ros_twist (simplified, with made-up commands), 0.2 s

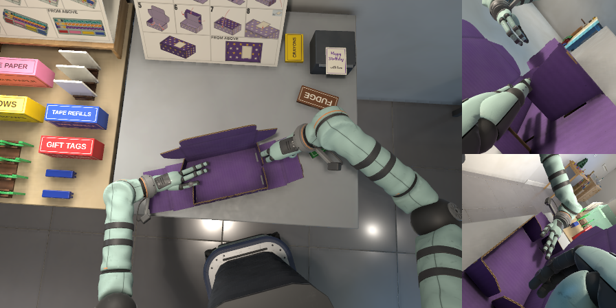R 469 -136 917, 5 -2 -100, 3 100 -2, 26, tips 13 20 104, 18 58 105, 4 59 105. L 482 118 774, -2 -47 -88, -24 86 -45, 24, tips 44 -88 62, 23 -120 81, 4 -128 87. Base. Camera 350 17 1745, 18 -4 -98, -24 -97 0

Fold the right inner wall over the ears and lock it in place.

right_twist: {linear: {x: -0.016, y: -0.117, z: 0.028}, angular: {x: 0.50, y: 0.13, z: 0.03}}
right_gripper: {position: 0.027}
right_thumb: {thumb_x: 0.000, thumb_y: 0.000, thumb_z: 0.000}
right_index: {index_x: 0.000, index_y: 0.000, index_z: 0.000}
right_middle: {middle_x: 0.000, middle_y: 0.000, middle_z: 0.000}
left_twist: {linear: {x: 0.000, y: 0.000, z: 0.000}, angular: {x: 0.00, y: 0.00, z: 0.00}}
left_gripper: {position: 0.030}
left_thumb: {thumb_x: -0.005, thumb_y: 0.000, thumb_z: 0.001}
left_index: {index_x: 0.000, index_y: 0.000, index_z: 0.000}
left_middle: {middle_x: 0.000, middle_y: -0.011, middle_z: -0.012}
cmd_vel: {linear: {x: 0.000, y: 0.000}, angular: {z: 0.00}}
